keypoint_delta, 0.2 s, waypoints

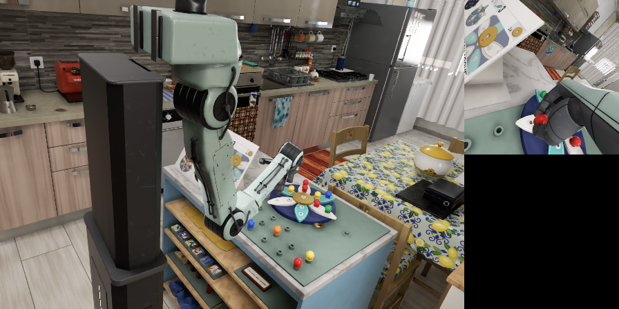R 272 700 1191, 1 100 5, 25 -5 97, 12, tips 20 38 148, 31 69 150, 9 70 150, -13 52 67. Base. Camera 812, 5 43 90, 99 -11 0

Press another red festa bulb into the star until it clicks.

R526501513504499511492500490t502518494i498491496m500493497r500499500
